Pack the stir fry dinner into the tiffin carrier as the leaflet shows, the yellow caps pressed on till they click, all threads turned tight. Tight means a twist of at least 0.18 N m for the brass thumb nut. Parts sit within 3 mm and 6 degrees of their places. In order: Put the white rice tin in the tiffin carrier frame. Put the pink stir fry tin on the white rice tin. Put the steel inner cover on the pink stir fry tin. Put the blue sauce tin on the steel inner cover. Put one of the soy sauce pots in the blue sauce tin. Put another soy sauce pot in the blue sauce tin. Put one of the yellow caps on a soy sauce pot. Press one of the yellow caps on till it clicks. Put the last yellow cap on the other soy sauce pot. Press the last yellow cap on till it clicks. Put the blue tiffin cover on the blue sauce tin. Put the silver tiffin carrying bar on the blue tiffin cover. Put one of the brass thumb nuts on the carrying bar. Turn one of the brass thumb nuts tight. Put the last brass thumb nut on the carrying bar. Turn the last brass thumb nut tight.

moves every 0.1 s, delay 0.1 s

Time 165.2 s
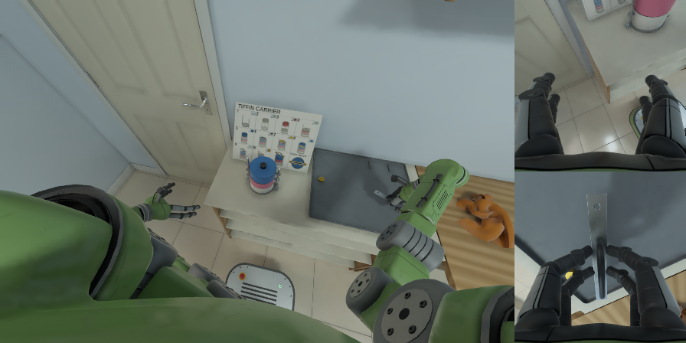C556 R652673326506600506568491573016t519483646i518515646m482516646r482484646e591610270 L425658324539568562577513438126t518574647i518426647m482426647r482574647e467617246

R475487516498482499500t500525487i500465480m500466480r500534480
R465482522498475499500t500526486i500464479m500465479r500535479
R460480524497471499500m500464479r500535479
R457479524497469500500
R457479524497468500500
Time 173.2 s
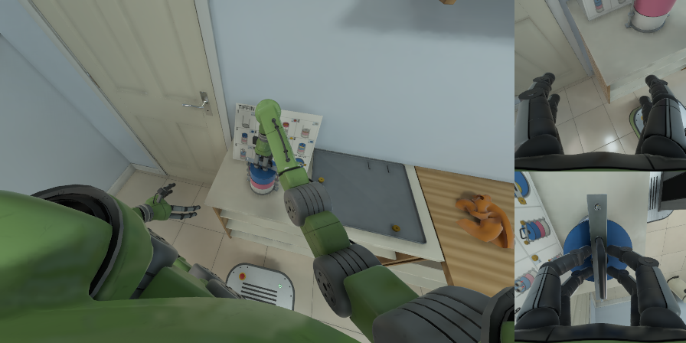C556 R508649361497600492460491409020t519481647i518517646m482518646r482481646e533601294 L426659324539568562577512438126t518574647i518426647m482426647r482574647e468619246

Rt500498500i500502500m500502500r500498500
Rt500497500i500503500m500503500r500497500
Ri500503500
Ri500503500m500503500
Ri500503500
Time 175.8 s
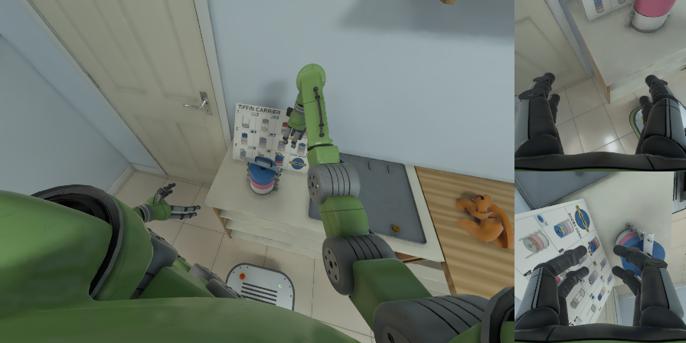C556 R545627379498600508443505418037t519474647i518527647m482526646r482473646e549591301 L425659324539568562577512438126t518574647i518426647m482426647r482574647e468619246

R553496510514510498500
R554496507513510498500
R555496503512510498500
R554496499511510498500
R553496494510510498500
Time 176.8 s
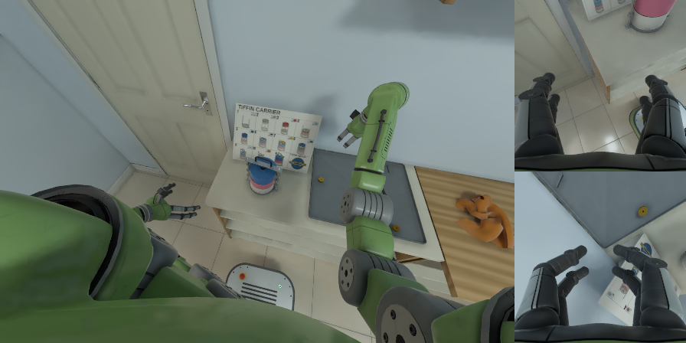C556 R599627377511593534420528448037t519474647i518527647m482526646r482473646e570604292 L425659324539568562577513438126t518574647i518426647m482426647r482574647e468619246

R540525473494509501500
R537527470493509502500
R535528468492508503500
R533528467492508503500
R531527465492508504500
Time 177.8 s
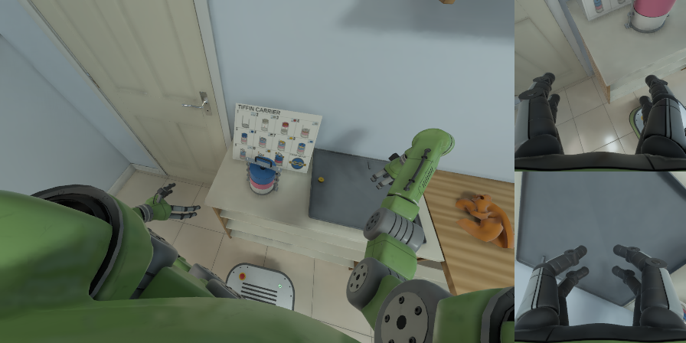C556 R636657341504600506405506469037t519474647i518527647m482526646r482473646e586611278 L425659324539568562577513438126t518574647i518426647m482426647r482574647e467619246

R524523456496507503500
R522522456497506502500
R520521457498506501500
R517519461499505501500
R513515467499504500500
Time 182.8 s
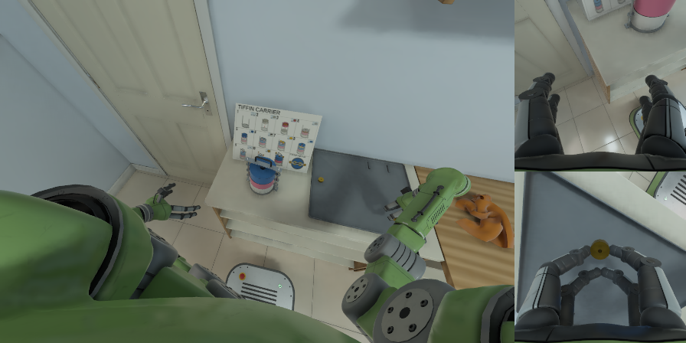C556 R643672317501600500403501474022t519481647i518519646m482507643r482494642e586621265 L425659324539568562577513438126t518574647i518426647m482426647r482574647e467619247

R461480535500485500500
R460481534500485500500i500488496m500501500r500499500
R460481533500485501500
R460480532500485501500
R459480530500485500500t500508498i500489497m500501501r500499501
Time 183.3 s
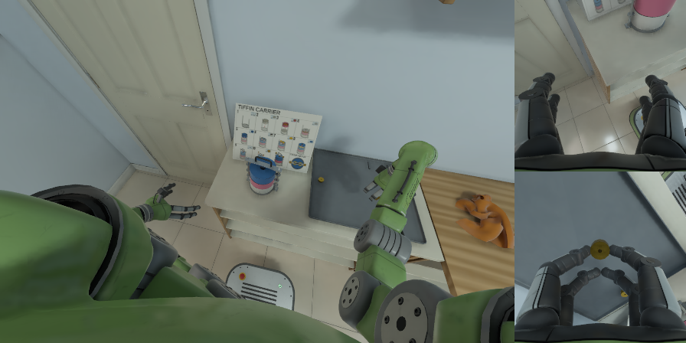C556 R623662335501600500414500448023t519481647i518520646m482509643r482493643e580616273 L425659324539568562577513438126t518574647i518426647m482426647r482574647e468619246

R458480529500484500500
R457479528500484501500t500507498i500490497m500502501r500498501
R456479526500484501500t500506498i500490497
R455478524501484501500t500505498i500492498m500503501r500497501
R455479522500484500500m500503501r500497501
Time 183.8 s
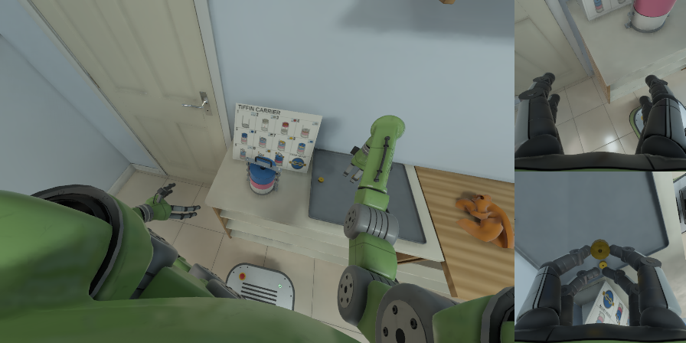C556 R597650353501600500436500423023t519481647i518520647m482510644r482491644e570607284 L425659324539568562577513438126t518574647i518426647m482426647r482574647e468619246

R454478521500483500500t500505498i500493498m500503501
R453478519500483501500i500492497m500501500r500499500
R452478517500483501500t500506498i500490497m500499500r500501500
R452478515500483500500t500508498i500488496m500496499r500503499
R451478513501483500500
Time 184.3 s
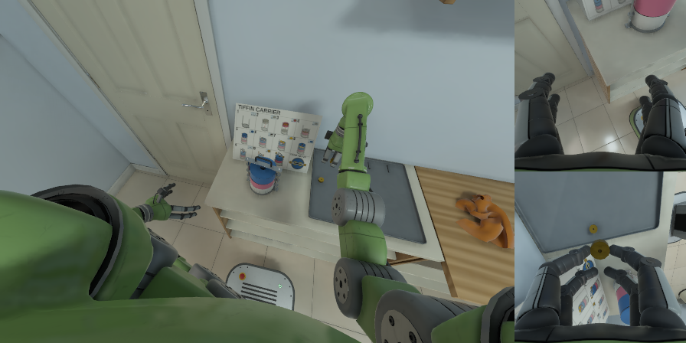C556 R572639364501600499463500407024t519480647i518520647m482512645r482489644e559598292 L425659324539568562577513438126t518574647i518426647m482426647r482574647e468619246

R451478511501483501500i500489496m500498499
R450481509500482501500t500507498i500490497m500501500
R449483507500482500500t500506498i500492498m500502501r500498501
R448488505500482500500t500505498i500493498m500503501r500497501
R446491503500482500500m500503501
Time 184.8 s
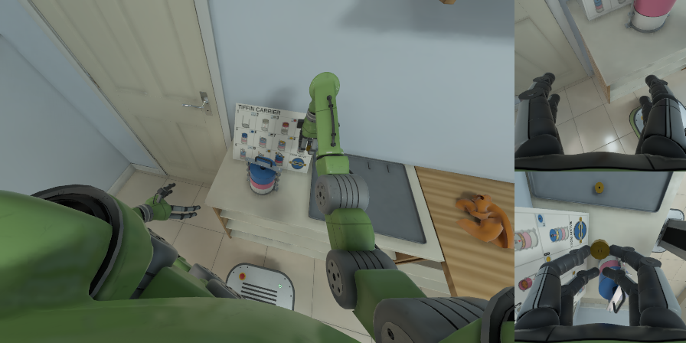C556 R547630369501600500492500400023t519481647i518520647m482511644r482491644e549592296 L425659324539568562577513438126t518574647i518426647m482426647r482574647e468619246

R446495500500482501500i500493498
R446497497500481501500
R446498494500481501500t500506498i500491497m500499499r500501500
R446499492501482500500
R447499490501482500500t500507498m500498499
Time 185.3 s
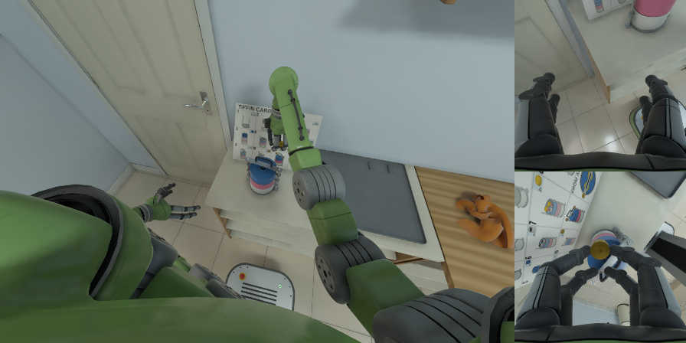C556 R518628370501600499527499404024t519480647i518520647m482513645r482489644e535588298 L426659324539568562577512438126t518574647i518426647m482426647r482574647e468619246

R448500488500482501500r500501499
R450504487500483501500i500489497m500498500r500502499
R454509486500485501500i500491497m500499500r500501500
R464517488500489501500m500501500
R476524491500492500500i500490497m500499500r500501500
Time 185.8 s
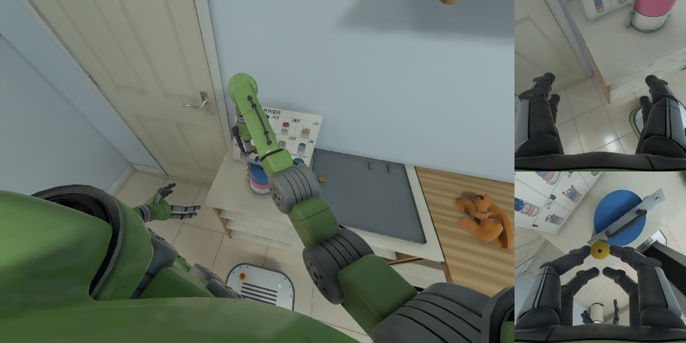C556 R488631363501600500558499419023t519481647i518520647m482511644r482490644e520590297 L426659324539568562577512438126t518574647i518426647m482426647r482574647e468619246

R488522494501495500500t500506498i500491497m500501500r500499500
R496516497t500507498i500490497m500499500r500500499
R500508498t500506498i500492498m500502501r500498501
Rt500505498i500493498m500503501r500498501
Rm500502501
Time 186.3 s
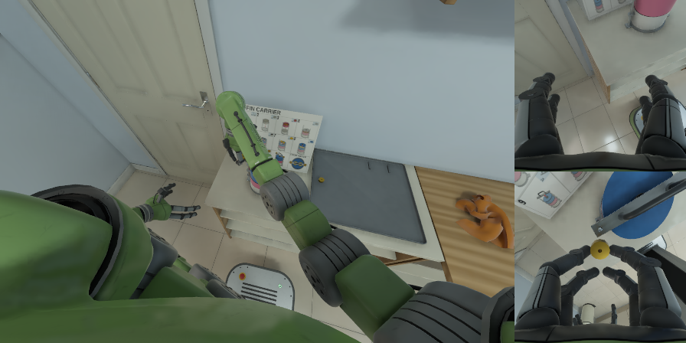C556 R483640362501600500563499422024t519481647i518520647m482511644r482490644e518594295 L426659324539568562577512438126t518574647i518426647m482426647r482574647e468619246

hold
Rt500506498i500492497
Ri500491497m500498499r500501499
Rt500507498i500490497
Rr500502499
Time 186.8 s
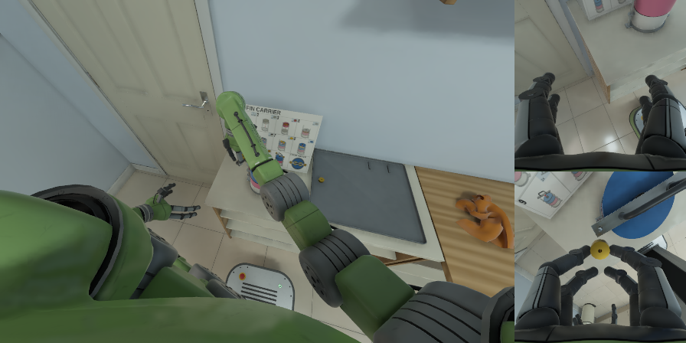C556 R482640362501600500563499422023t519481647i518520647m482512644r482490644e518594295 L426659324539568562577512438126t518574647i518426647m482426647r482574647e468619246

hold
hold
R502499498
hold
hold
R501500498
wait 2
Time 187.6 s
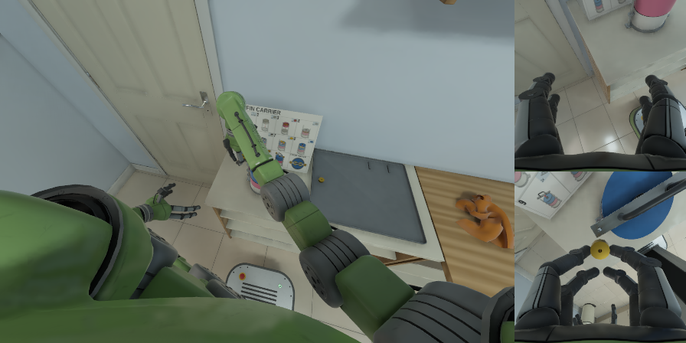C556 R483640362501600500563499422023t519481647i518520647m482512644r482491644e518595295 L426659324539568562577512438126t518574647i518426647m482426647r482574647e468619246

R505499502i500491497r500499500
R509500505
R511500507
R511500507500500501500
R507502504
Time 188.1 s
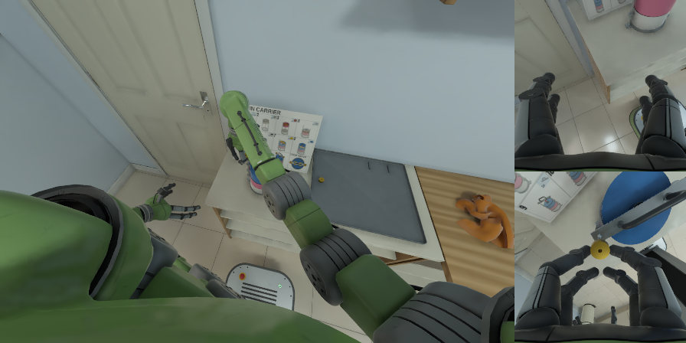C556 R486640364501600500563499422023t519481647i518520647m482511644r482490644e520594297 L426659324539568562577512438126t518574647i518426647m482426647r482574647e468619246

R504504501
R502504499
R502503499
R501501499
R500500499
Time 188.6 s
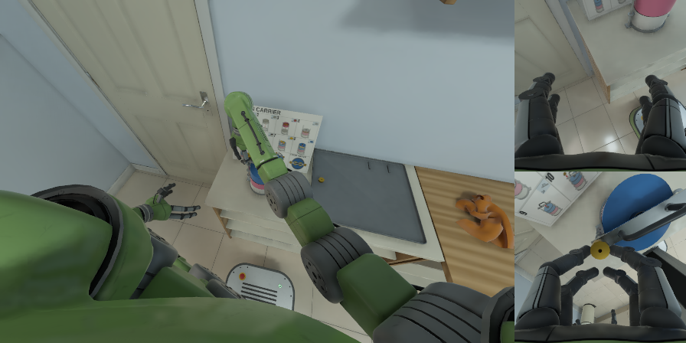C556 R487642365500600500563500422023t519481647i518520647m482511644r482490644e520595297 L426659324539568562577512438126t518574647i518426647m482426647r482574647e468619246

R499499498
R500499497
R502500497
hold
R502500498
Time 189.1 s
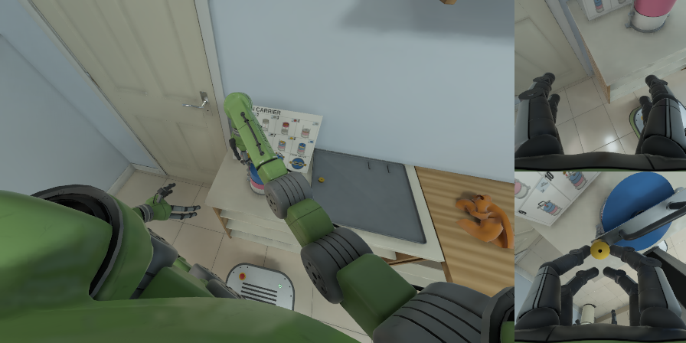C556 R487643365500600500563500422023t519481647i518520647m482511644r482490644e520596297 L426659324539568562577512438126t518574647i518426647m482426647r482574647e468619246

R501501499
hold
hold
hold
R501500499
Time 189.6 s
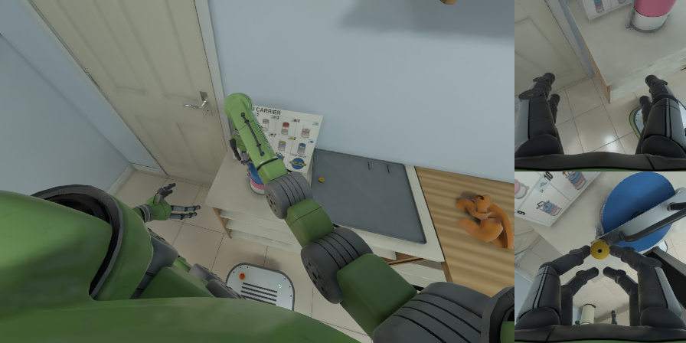C556 R487643365500600500563500422023t519480647i518520647m482511644r482490644e520596297 L426659324539568562577512438126t518574647i518426647m482426647r482574647e468619246

R501502499
R501503499t500506498i500493498m500501500r500499501
R501502499500504500500
R499501502500524500500i500492498
R498501505500546500500i500493498m500501500r500499500
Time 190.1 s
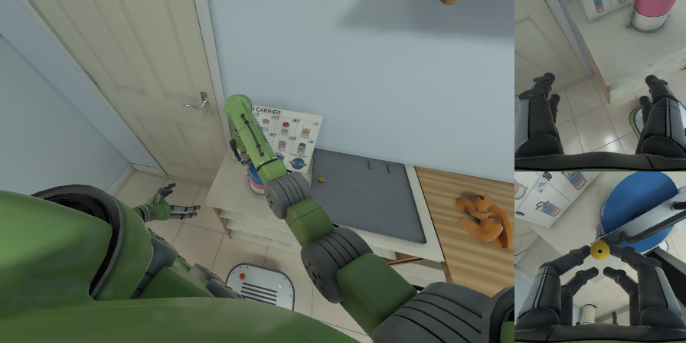C556 R487644365500600500561500421024t518480647i518520647m482512644r482489644e521596297 L426659324539568562577512438126t518574647i518426647m482426647r482574647e468619246

R499500507500556500500r500500499
R501500508500557500500t500507498i500491498m500499500r500502500
R502500508501557500500t500508497i500490497m500497499r500503499
R504500507501558500500t500509497i500488497m500496499r500504499
R506499506500558501500t500509497i500487496m500496499r500504499e502490506
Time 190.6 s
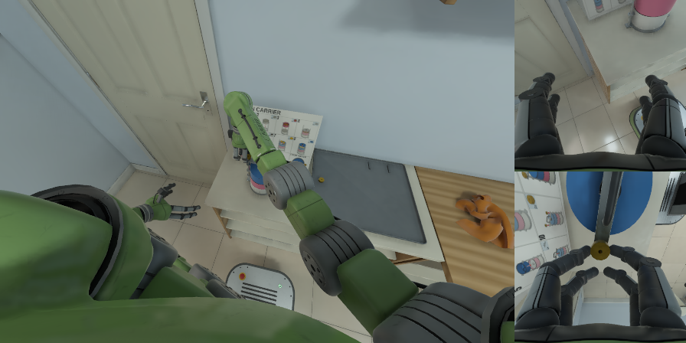C556 R487645370501600500469500405023t518481647i518520647m482512644r482490644e520588300 L426659324539568562577512438126t518574647i518426647m482426647r482574647e468619246

R508499505500557501500t500510496i500486495m500496498r500504498
R509499504501557500500m500497499
R509499502501554500500t500507498i500490497m500499500
R507499499500534500500t500502499i500496499m500500501r500500501
R502499497500508500500t500499500i500501500m500501500r500499501
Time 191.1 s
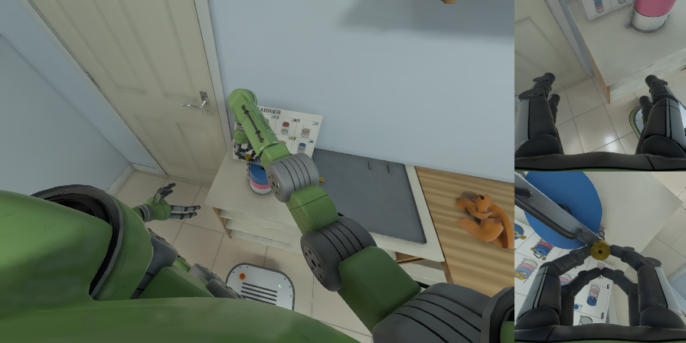C556 R491644373500600500401500487023t518481646i518520647m482508643r482494642e522582302 L426659324539568562577512438126t518574647i518426647m482426647r482574647e468619246

R497499497500477500500t500498500i500501500m500502500r500498501
R494499496500454500500t500498500i500501500m500503500r500497500
R493499494501444500500t500498500i500502500m500504500r500496500
R494499493501443500500t500495500i500504500m500508501r500492501
R496499491500443500500t500497500m500510502r500488502
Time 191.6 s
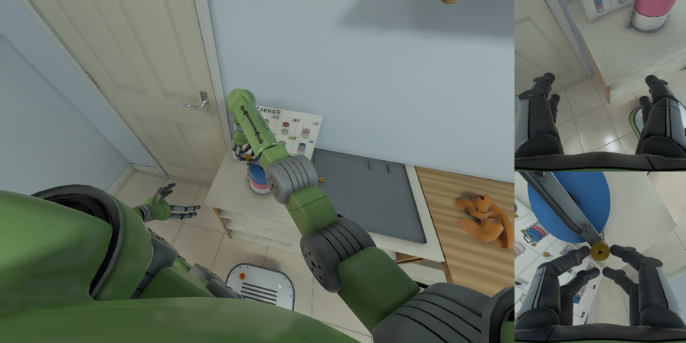C556 R488644372500600500421500439028t518478647i518522647m482511643r482491643e521585301 L426659324539568562577512438126t518574647i518426647m482426647r482574647e468619246

R497499490500442500500i500501500m500510503r500488503
R499499490500442500500m500507502
R500499490500443500500t500503500i500496500m500500502r500500502
R502499490500443500500t500505500i500494500m500497501r500504501
R504500491500447500500m500496500r500504500
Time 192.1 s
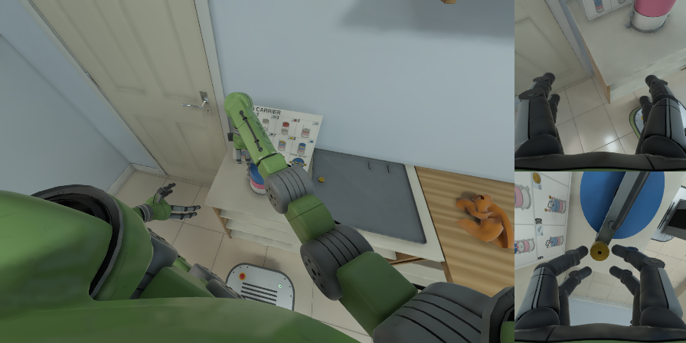C556 R487644367500600500527500404030t518477647i518523647m482522647r482479647e520593298 L426659324539568562577512438126t518574647i518426647m482426647r482574647e468619246

R504500494500467500500t500501500i500497499r500503499e501511498 Le499499500
R502500498500492500500t500505498i500492497m500493497r500508497e500504500
R499499502500522500500t500509497i500488496m500488496r500512496
R498499505500546500500t500510497i500487496m500488496r500512496
R499499507500556500500
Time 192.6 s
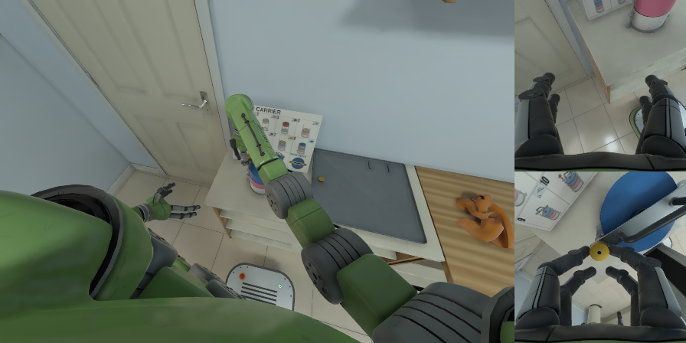C556 R487644366500600500542500409023t518480646i518519646m482511644r482490644e520593298 L426659324539568562577513438126t518574647i518426647m482426647r482574647e468618246

R500498508500558500500t501510497i500487496
R502499508500558500500t501509498e499487506
R504499507501557500500t501507498i500489497m500500501r500500501e501490506
R506499506501557500500t500505498i500491497m500503501r500497501e502491505
R508499505500558500500t500504499i500493498m500504502r500496502e503489505
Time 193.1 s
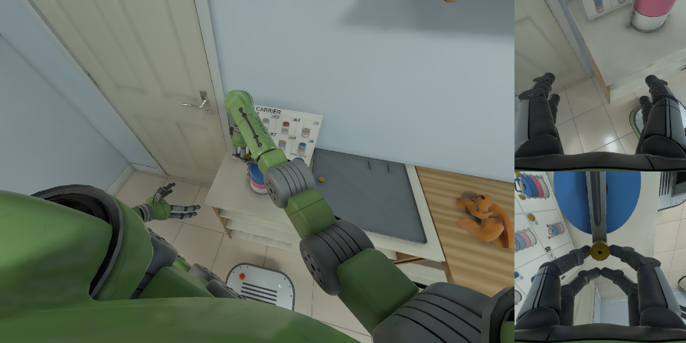C556 R487644371500600500440500420023t519481647i518519647m482508643r482493643e520586301 L426659324539568562577512438126t518574647i518426647m482426647r482574647e468618246

R509499503500557500500t500503499i500494498m500505502r500495502e504490503 Le499504500
R509499501501553500500t500502500i500495499m500505502r500495502
R506499500501534500500t500502499i500496499m500504501r500496501
Rt500501499i500497499m500503501r500497501
Rm500503500r500497500
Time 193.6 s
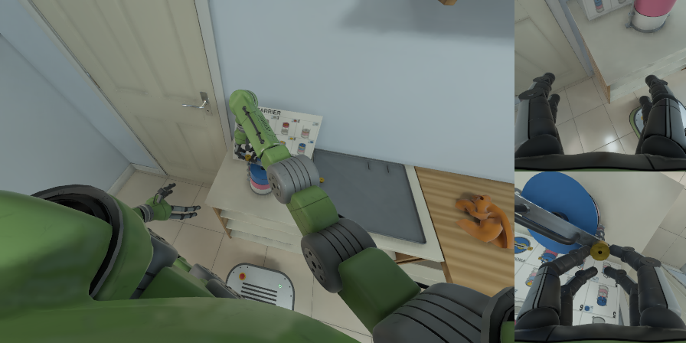C556 R491645373501600500400501492024t518480647i518520647m482514646r482487646e522584302 L426659324539568562577513438126t518574647i518426647m482426647r482574647e468619246

R501499498t500503499i500495498m500500499r500500499
Rt500506498i500490497m500494498r500506498
R501499499500500501500t500509497i500485495m500490496r500510496
Rt500509497m500491497r500509497
R501499498500500500500t500507498i500489497m500496499r500504499
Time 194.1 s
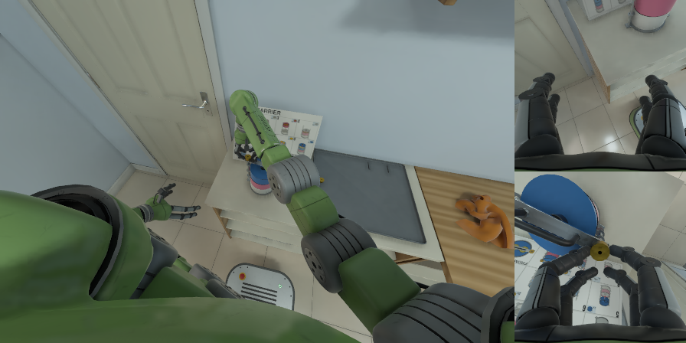C556 R491645373500600500400500492023t518481646i518519647m482509643r482492643e522584302 L426660324539568562577512438126t518574647i518426647m482426647r482574647e468619246

Rt500502499i500496499m500503501r500497501
R500499499500495500500t500499500i500501500m500505502r500495502
R497499498500475500500t500498500i500501500m500506501r500494501
R495499496500455500500t500498500i500502500m500505501r500495501
R494499494500445500500t500497500i500502500m500504501r500496501
